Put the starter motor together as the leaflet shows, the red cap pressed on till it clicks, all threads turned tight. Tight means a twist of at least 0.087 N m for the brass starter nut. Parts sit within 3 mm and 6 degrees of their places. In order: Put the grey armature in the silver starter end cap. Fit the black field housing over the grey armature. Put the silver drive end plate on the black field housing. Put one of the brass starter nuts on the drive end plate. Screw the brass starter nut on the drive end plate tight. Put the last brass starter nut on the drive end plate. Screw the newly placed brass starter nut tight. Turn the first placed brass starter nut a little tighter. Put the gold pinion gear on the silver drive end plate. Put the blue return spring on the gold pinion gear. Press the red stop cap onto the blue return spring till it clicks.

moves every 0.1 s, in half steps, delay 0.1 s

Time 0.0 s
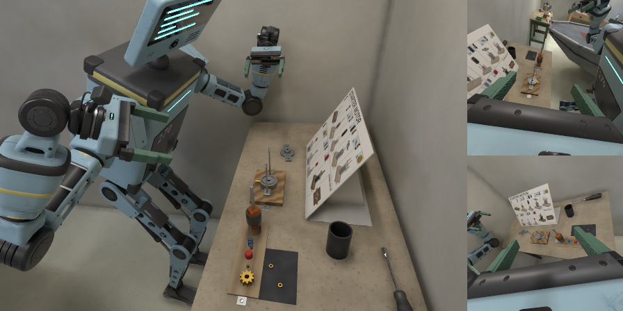C535 R457572380582549530518527406110e374611349 L516588502480540411402500522110e505640561

hold
B500498501
B501494504
B501489509
B502483513
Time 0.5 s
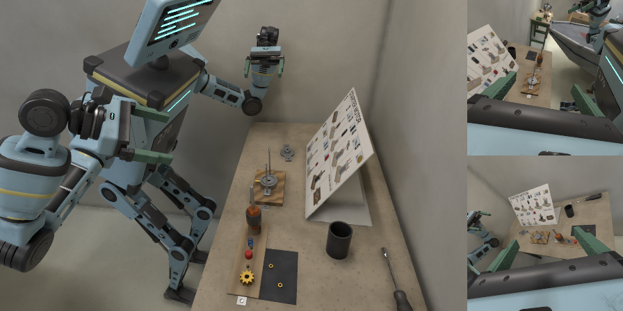C535 R457572379582549531519527406110e375611348 L515588502480540410402500521110e504640561

B503478516
B504473519
B504470522
B504468524
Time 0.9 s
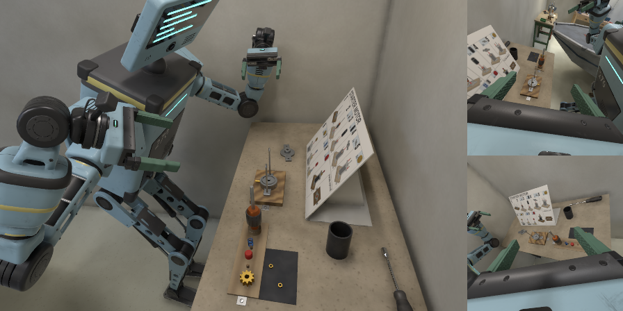C535 R462572370580549536525527407110e382611334 L512588497486540409401500515110e497640555

B504466525
B505464526
B505465525
B505467525
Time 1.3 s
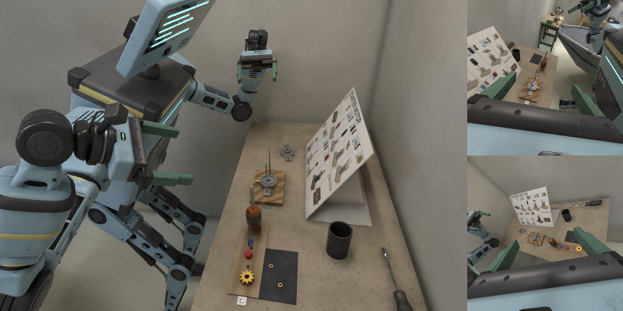C535 R468572361577549541531527409110e389611321 L509588491492540409400500508110e491640549

B504469524
B504471521
B503475518
B502480515
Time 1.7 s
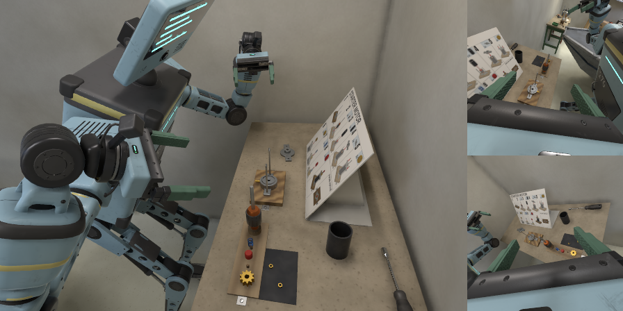C535 R475572352574549546537527411110e399611307 L507588485499540408400500501110e485640541

B502485511
B501490507
hold
hold
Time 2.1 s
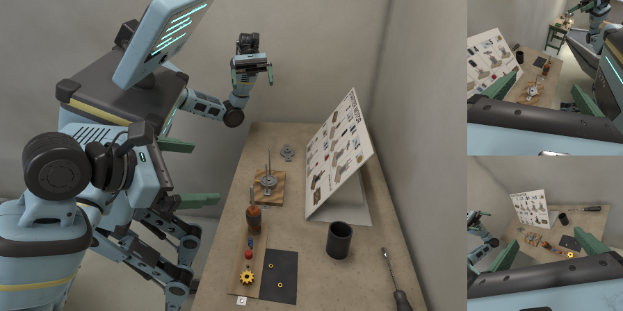C535 R478572349572549549540528413110e405611300 L506588482501540408400500498110e482640537

hold
hold
hold
hold
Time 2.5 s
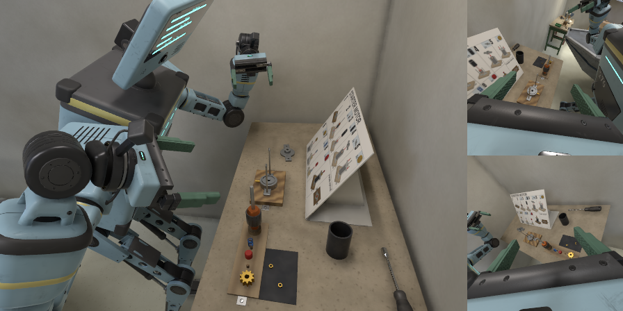C535 R478572349573549548540527413110e405611300 L506588482501540408400500498110e482640537

R499490501e504496501 L499490501e491486524
R497476500e510484501 L497474500e480464549
R497460500499500499500e510470501 L497460500500500497500e474444555
R497450500500500497500e506456500 L497450500e477434549
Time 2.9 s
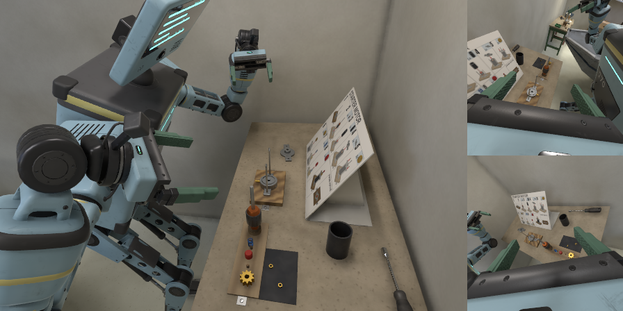C535 R477568349573549548540527413110e406609300 L506584482502540408400500498110e480636542

R497446500e504452498 L499446501e481430542
R497454500e503456500 L500454500e480440531
R500456500e500458500 L499456499e480444522
R500460500e497460503 L500458500e477444519
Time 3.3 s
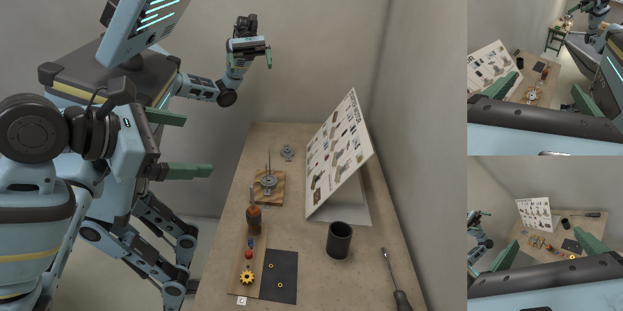C535 R477556349573548549540527413110e407597299 L505572482502540408400501498110e474618552

R500460500e494460503 L500458500e474442520
R500460500e494460503 L500460500e471440523
R501466501e493462505 L500468500e468442523
R506480500e492472506 L504482501e463450520
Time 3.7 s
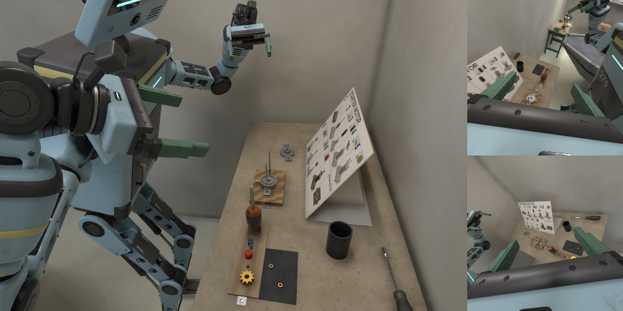C535 R477547349573548549541527413110e406590300 L505563482502540408400501498110e470608555

R507498498500500503500e496488507 L506500500500500503500e471468517
R506506500e503498503 L506508500e486488509
hold
hold
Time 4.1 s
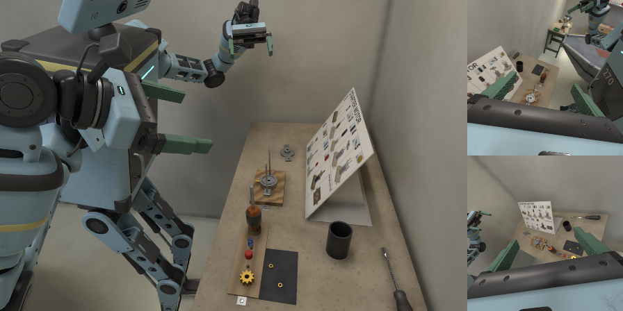C535 R478547349572549549540528413110e405587301 L506564482501540408400499498110e464601559

hold
R497498500500500500500
R500500500
R503504500500500503500
